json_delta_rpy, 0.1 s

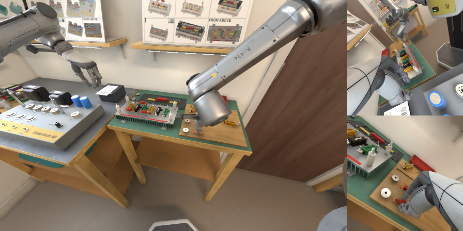R 481 -145 27, 0 0 -100, 95 -31 0, 1, tips 17 39 134, 17 63 135, 7 48 68, -12 47 60. L 693 344 169, 0 0 -100, 22 97 0, 20, tips 16 -33 134, 25 -68 135, 7 -68 136, -11 -43 71. Base. Head -5 41. Camera 140 -6 421, 75 -6 -65, -8 -100 0

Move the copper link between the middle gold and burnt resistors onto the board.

{"right": {"position": {"x": 0.0, "y": 0.0, "z": -0.6}, "grip": 0.02, "thumb": {"thumb_x": 0.0, "thumb_y": -2.0, "thumb_z": 0.5}, "index": {"index_x": 0.0, "index_y": 2.1, "index_z": 0.6}}}
